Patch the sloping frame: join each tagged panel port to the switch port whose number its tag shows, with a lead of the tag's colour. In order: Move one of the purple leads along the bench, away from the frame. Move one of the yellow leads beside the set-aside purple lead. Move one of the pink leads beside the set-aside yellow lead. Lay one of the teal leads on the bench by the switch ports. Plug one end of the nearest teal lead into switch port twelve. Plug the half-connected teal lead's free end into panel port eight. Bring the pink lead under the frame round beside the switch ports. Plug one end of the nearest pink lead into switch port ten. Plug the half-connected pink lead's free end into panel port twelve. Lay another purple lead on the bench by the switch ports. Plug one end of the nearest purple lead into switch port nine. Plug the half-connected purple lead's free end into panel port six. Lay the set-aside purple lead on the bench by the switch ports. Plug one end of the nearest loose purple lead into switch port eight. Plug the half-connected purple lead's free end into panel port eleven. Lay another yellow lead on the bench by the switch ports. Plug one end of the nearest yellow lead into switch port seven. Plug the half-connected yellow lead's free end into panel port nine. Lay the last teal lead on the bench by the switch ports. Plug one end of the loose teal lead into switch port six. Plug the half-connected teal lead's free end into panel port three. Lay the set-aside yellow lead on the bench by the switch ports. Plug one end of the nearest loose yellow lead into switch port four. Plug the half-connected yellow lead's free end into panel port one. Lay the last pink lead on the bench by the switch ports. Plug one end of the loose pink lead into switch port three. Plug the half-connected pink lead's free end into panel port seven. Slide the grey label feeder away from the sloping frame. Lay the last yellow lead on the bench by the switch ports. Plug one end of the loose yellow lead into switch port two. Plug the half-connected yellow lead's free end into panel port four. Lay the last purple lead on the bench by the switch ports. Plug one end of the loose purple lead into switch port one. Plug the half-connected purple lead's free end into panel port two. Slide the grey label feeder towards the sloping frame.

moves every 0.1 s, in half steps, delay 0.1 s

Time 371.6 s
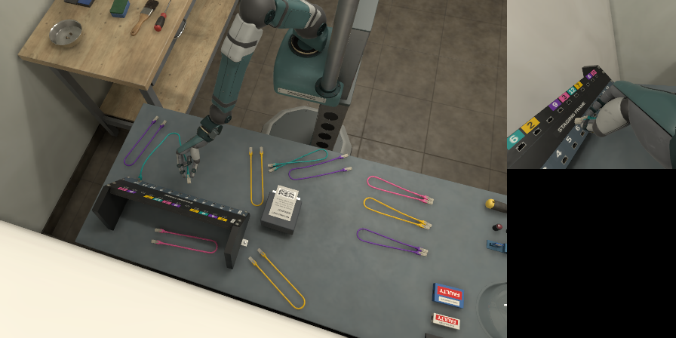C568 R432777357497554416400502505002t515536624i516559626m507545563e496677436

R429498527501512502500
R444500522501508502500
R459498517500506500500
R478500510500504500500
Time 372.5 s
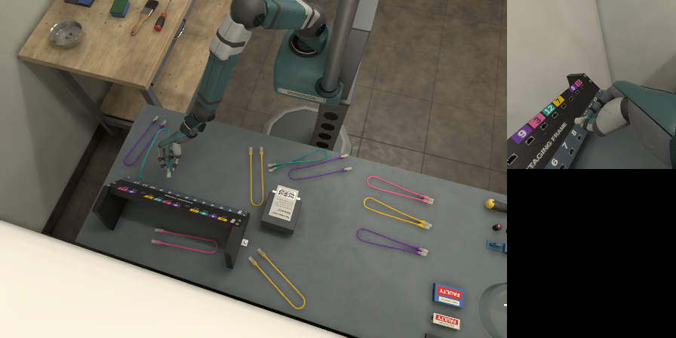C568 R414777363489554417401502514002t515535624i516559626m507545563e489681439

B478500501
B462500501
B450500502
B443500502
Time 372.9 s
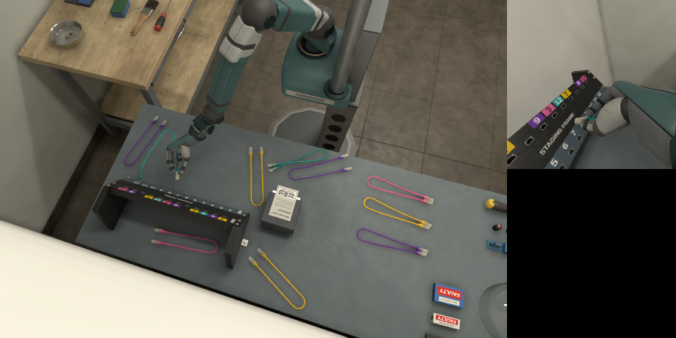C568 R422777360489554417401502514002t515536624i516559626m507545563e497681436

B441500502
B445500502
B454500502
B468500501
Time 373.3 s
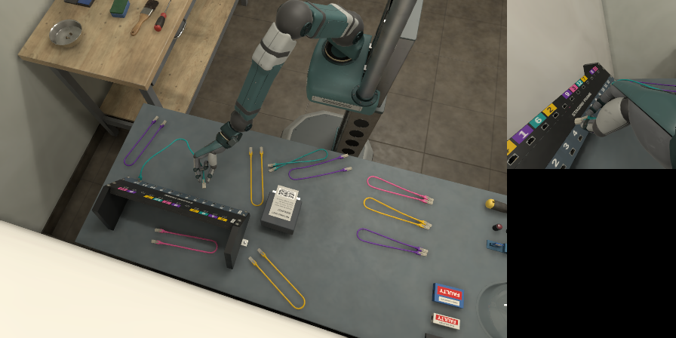C568 R448777351490554417401501513002t515536624i516559626m507545563e520681429

B483500500
hold
hold
hold
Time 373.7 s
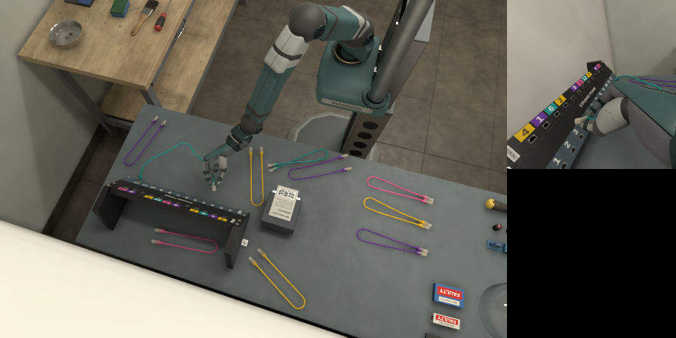C568 R454777349490554417401501513002t515536624i516559626m507545563e529681426

R502498499
Rt502508498m500500501
hold
hold
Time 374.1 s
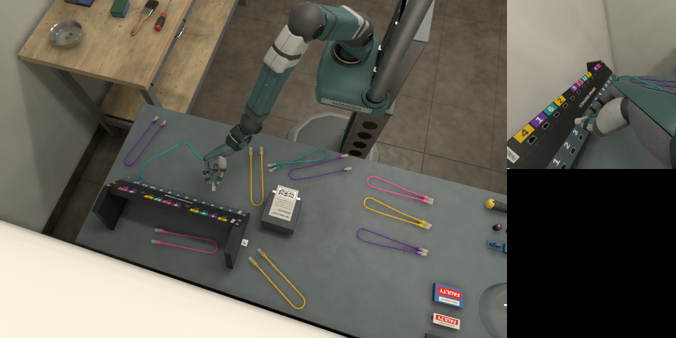C568 R454777349490554417401501513002t515536624i516559626m507545563e528681426

hold
R486498502502502499500
R468496502504504498500
R446492503503506496500
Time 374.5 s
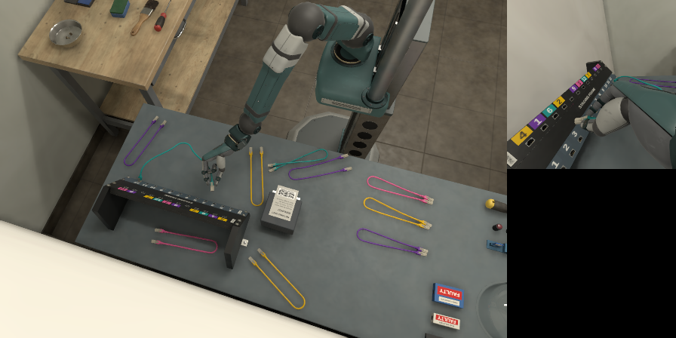C568 R452777350489555417401502514002t515536624i516559626m507545564e528681426

R432490506505508496500
R419488507506508495500
R413486508506508495500i501491497
R411486509506508495500t501510497i501490497m500500499
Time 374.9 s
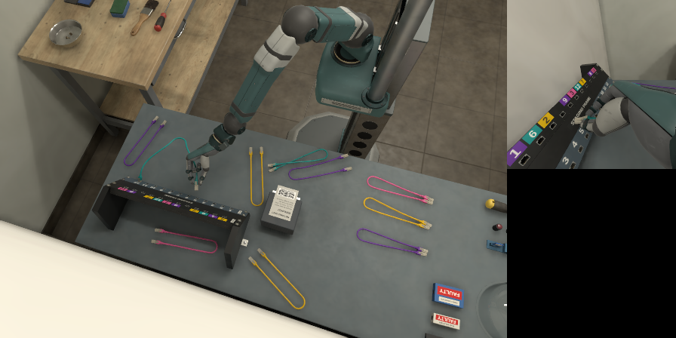C568 R437775350487558420402505519001t516536624i516559626m507545564e524684427

R412488510506508495500t501512496i502488496
R414488510506506495500t501513496i502487496
R416488509506506495500t502515495i503486495
R435498498t502516494i503484494
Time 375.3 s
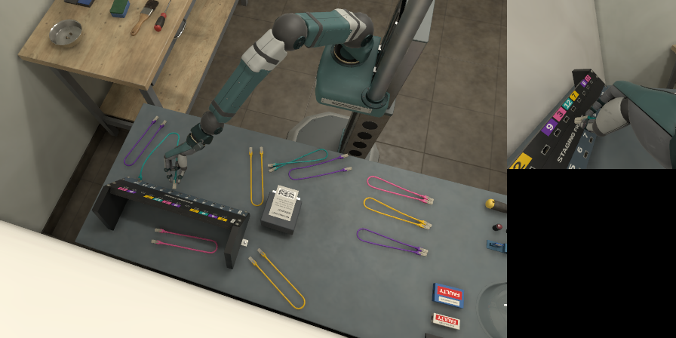C568 R419773351486563423403508524001t516536624i516559626m507545563e518691428

R453508489502502499500
R474514481
R487514482500498500500t501511497i501489496
R495510489t501507498i501493497
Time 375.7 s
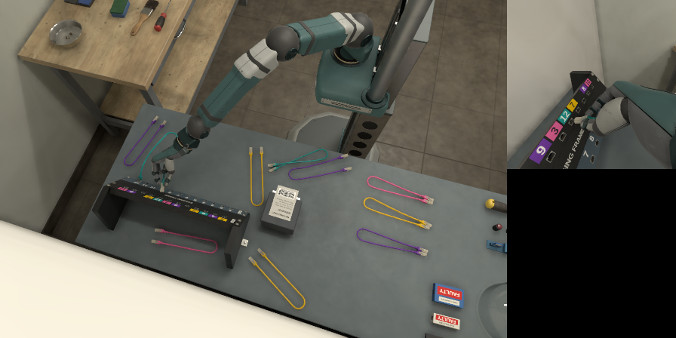C568 R411774348486564425404509525000t516536624i516559626m507545563e513700426

hold
Ri501493498
R501498502
hold
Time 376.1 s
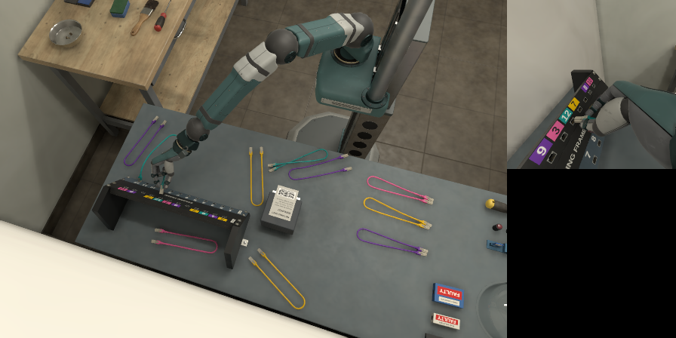C568 R410775347486564425403509525001t516536624i516559625m507545563e512703425

hold
hold
R497500499507498497500
R496498497513494494500
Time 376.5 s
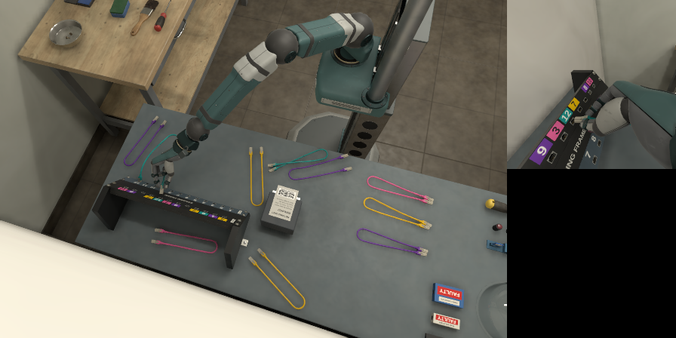C568 R411775347487564425403509524001t516536624i516559626m507545563e512703425

R496498497515494491500
R496498497517494490500
R497502495513494494500
R497504493
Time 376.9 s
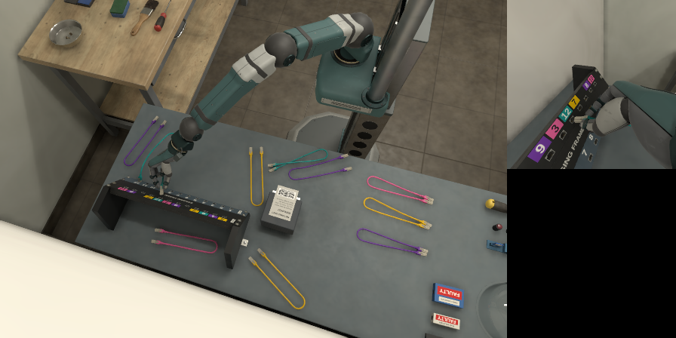C568 R410775347494573432403512521001t516536624i516559626m507545563e511705425

R497504495
hold
R500500500
hold
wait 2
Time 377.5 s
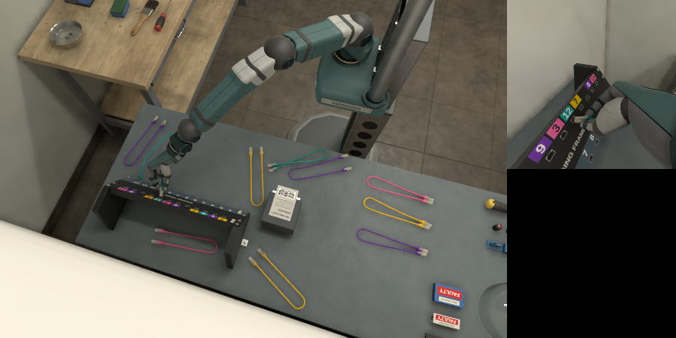C568 R410776346495574433403512520001t516536624i516559626m507545563e511708424

R499502498497502499500
R499504498
R499504498497502499500
hold
hold
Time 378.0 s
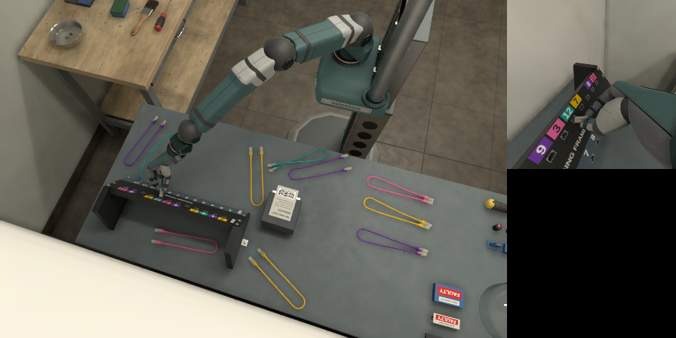C568 R409777345495573432403513521001t516536624i516559626m507545563e511709424

R500502500
R499504498
hold
hold
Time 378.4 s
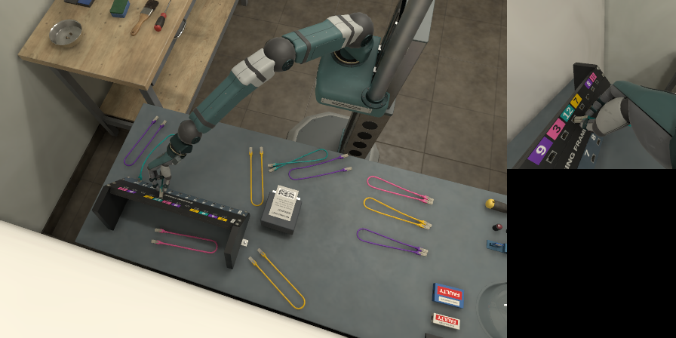C568 R409777345495573431403513521001t516536624i516559626m507545563e510709424

hold
hold
R500500500
hold
hold
R498500501
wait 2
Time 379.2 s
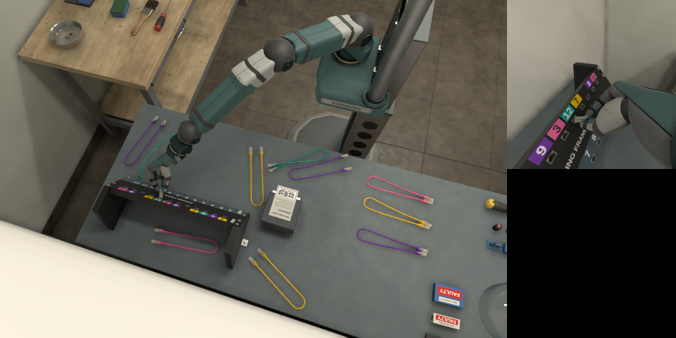C568 R409777345495573431403513521001t516536624i516559626m507545563e510710424

R500500500
hold
R501502497
hold
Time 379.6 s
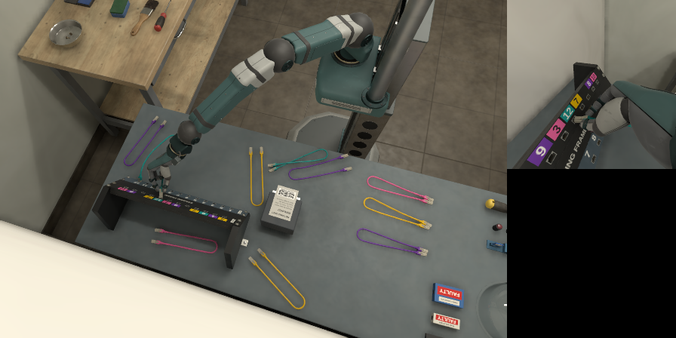C568 R409778345495573431403513521001t516536624i516559626m507545563e510710424

hold
hold
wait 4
R502500499
hold
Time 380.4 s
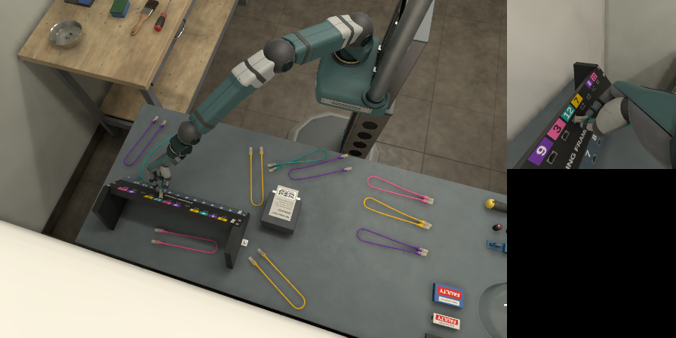C568 R409778344495572431403513521001t516536624i516559626m507545563e510710423

Rt500507498m500500501
R500500500
R500500500502500499500
R499498498509496491500
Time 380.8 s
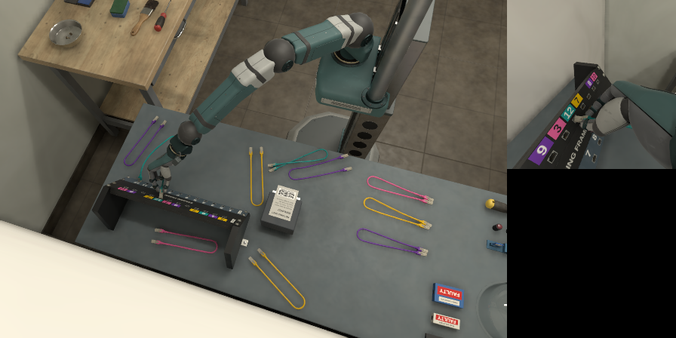C568 R409778344495572431403513521001t516536624i516559626m507545563e510710423

R497496495517494485500
R495494494522488485500
R495494494520486491500t500508497i501491497
R499496498515488495500t500510497i501489497m500500499e491602491
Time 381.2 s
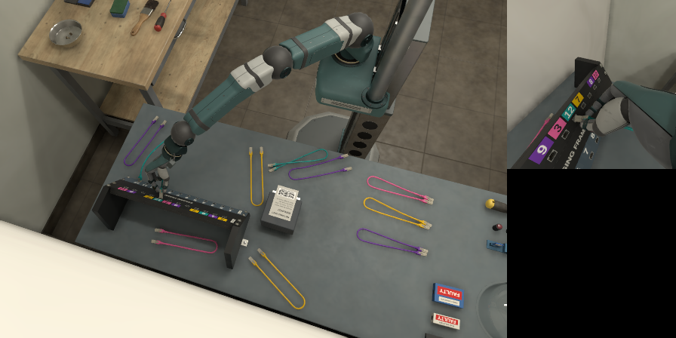C568 R409777344503579439404518519001t516536624i516559626m507545564e508719422

R504498500t500511496i502488496
R504498500502498499500t500510497i502490497e496522497
Rt500507498i501492497e497510499
hold
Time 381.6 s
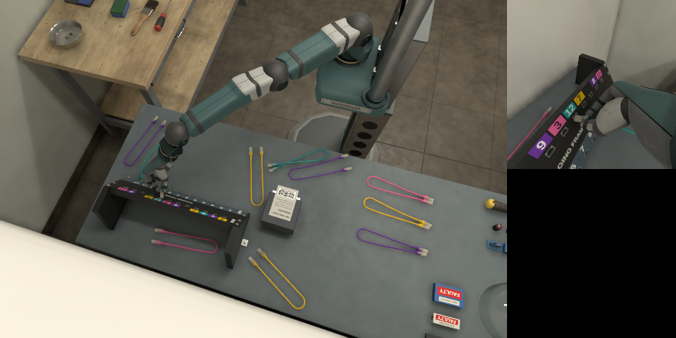C568 R409777344508583445403520515001t515536624i516559626m507545563e507731421

hold
Rt500508498i501493498m500500501
hold
hold
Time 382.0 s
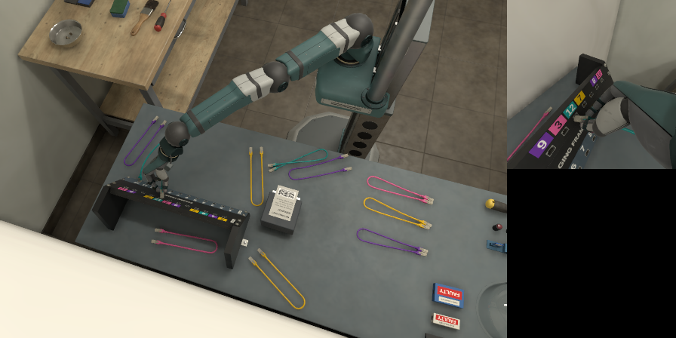C568 R409777344508583445403520515002t515535624i516559625m507545563e507732421

R500496504e500470500
R501492511
R504492514494504505500
R505496515486510509500
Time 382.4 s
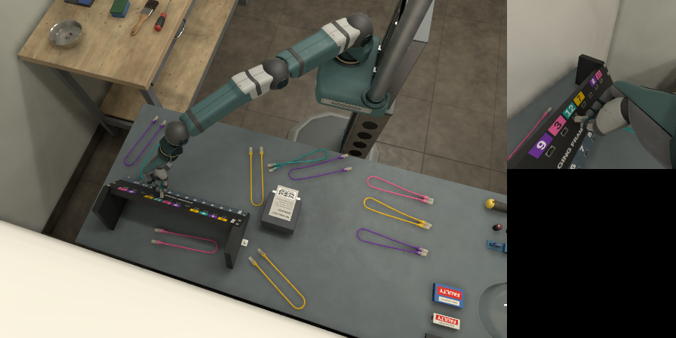C568 R409776345508583445403519515001t515536624i516559626m507545564e507726421

R506496513479512512500
R502502510477512513500
R502506504483510510500
R499508498491504504500
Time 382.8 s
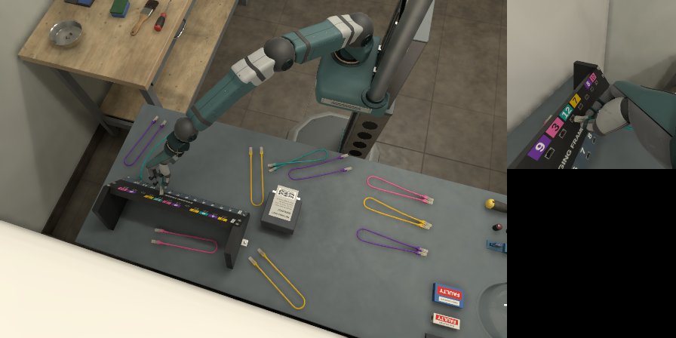C568 R410775346497576435403514520001t515536624i516559626m507545564e510708424

R497504495496502502500
hold
R500500500
hold
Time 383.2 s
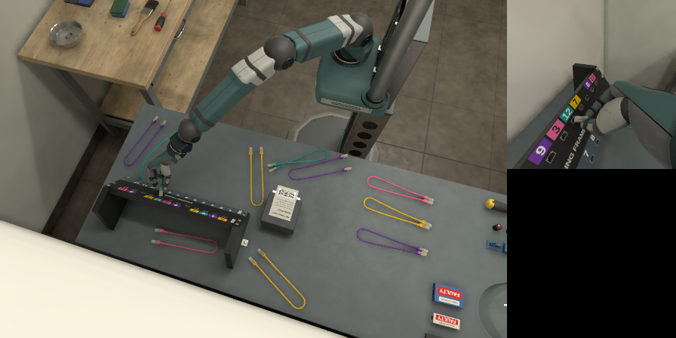C568 R409776346494572431403513522001t515536624i516559626m507545564e511708424

hold
R498498501505498497500
R499494503512494492500
R499494503515494491500
R499494503515494489500
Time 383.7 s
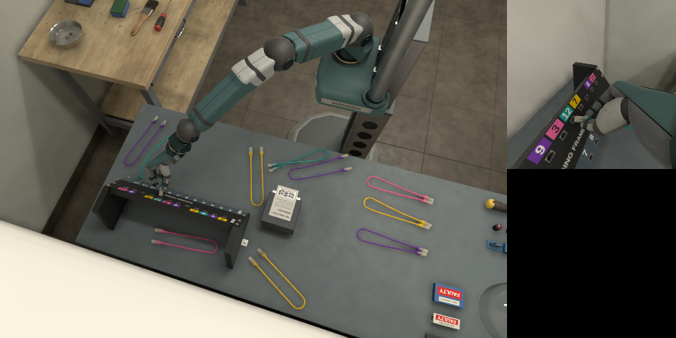C568 R409776346496574433403514521001t515536624i516559626m507545564e510709424

R497500499510496493500
R497504495
R499504494502498499500
hold
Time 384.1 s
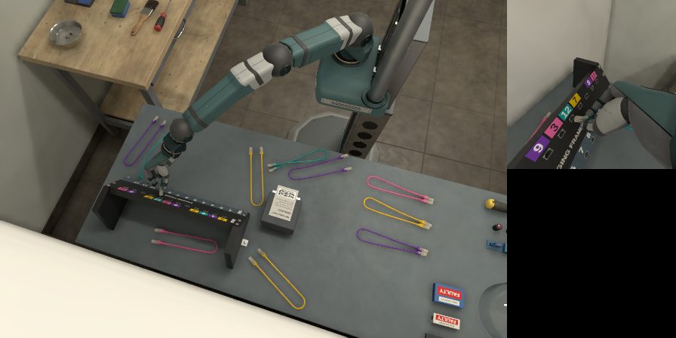C568 R409776346503580440403518519001t515536624i516559626m507545564e509715423

hold
hold
R502492510
R508486521498502501500
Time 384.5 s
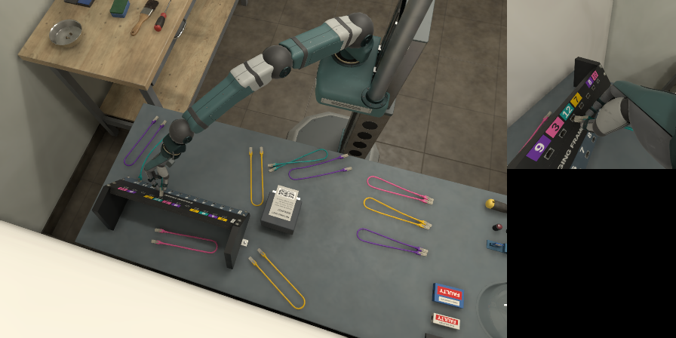C568 R409776345504580440403518518001t515536624i516559626m507545564e509716423

R509480529
R508486532498504501500
R504508531497504504500
R501532535494504507500
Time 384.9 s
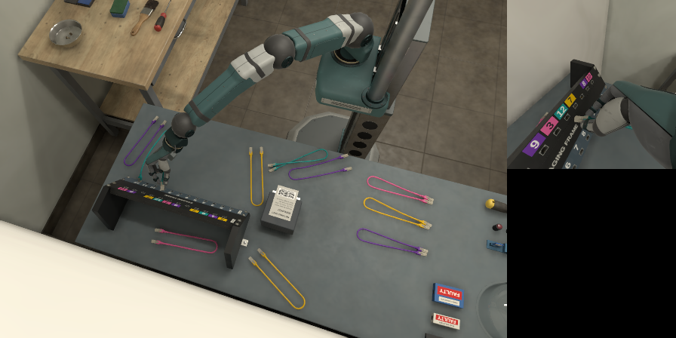C568 R410773350502579439404517520001t515536624i516559626m507545564e510706425

R500548538494506510500
R498554538492506511500
R497556537490506511500
R497556537491506513500
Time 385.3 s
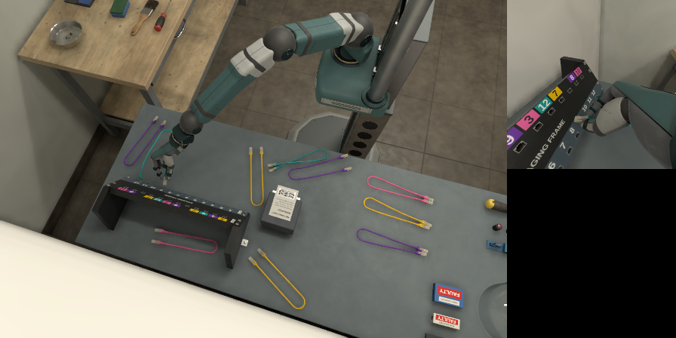C568 R410782357494576436403512523001t515536624i516559626m507545564e510703428

R498556538491506513500
R496556539492508511500
R496558535492506511500
R496558529492506511500
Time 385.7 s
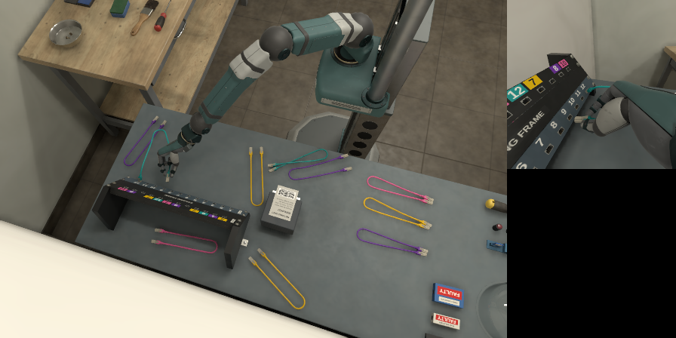C568 R409793365485571431404506527001t515536624i516559626m507545564e508705430

R494550516494504507500
R494540501497502504500
R494530492499500503500
R497526488
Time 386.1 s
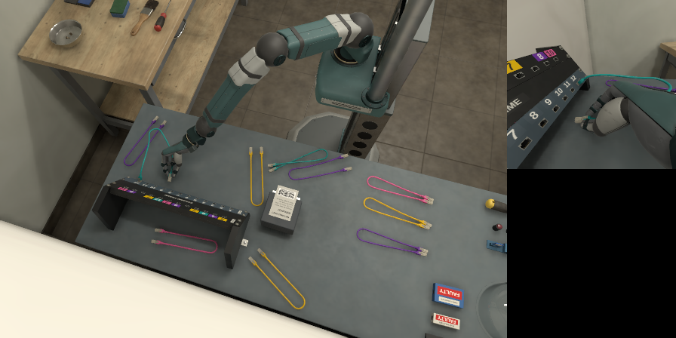C568 R408804368480567429404502529001t515536624i516559626m507545564e505712430

R495520489
R497518488500498500500
R497510493
R499504498
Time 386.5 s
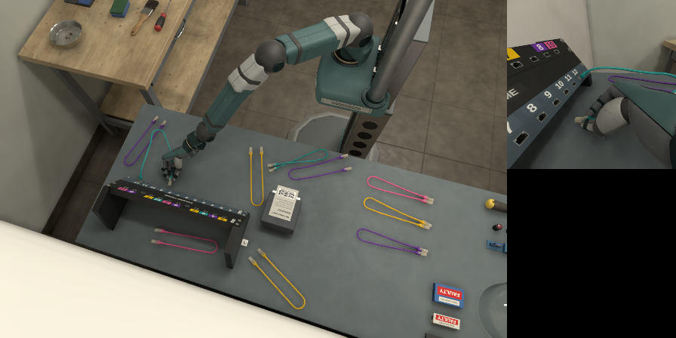C568 R407808365480567428404501528001t515536624i516559626m507545564e505718429

hold
hold
Rt501506498i501494498
Rt500502500i500498500
Rt500499500i500501500
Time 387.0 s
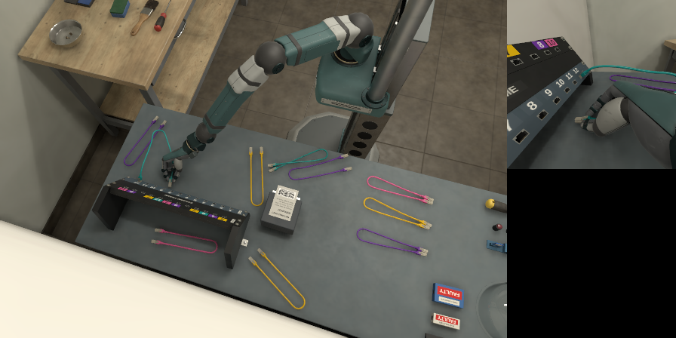C568 R407809365480567429404501528001t515536624i516559625m507545564e504718429

Rt500497500i500503500
Rt500495500i500505500
Rt500492499i499507499m500501503
Rt500494500i499505500m500499507
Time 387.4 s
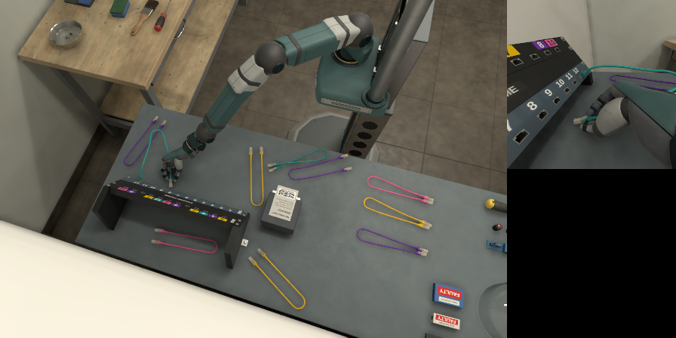C568 R407809365480567428404501528006t515533625i516562626m507545564e504718429

Rt501497500i500502500m500499504
Rm500497505
Rm500499504
R500498500i500499500m499500505
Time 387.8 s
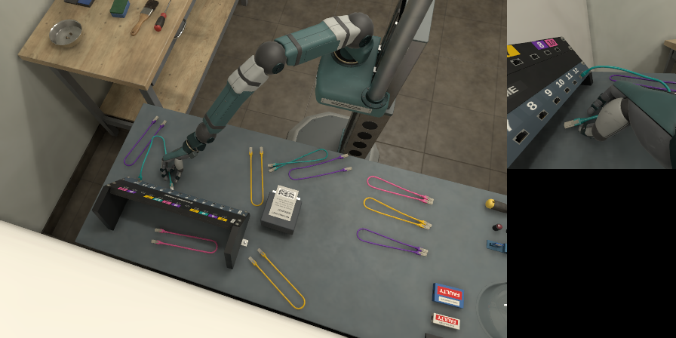C568 R407809365480567428404501528013t515527625i515567626m507544569e504718429

R503490505m499500502
R504480509m500501502
R503474512500502500500
R503478512
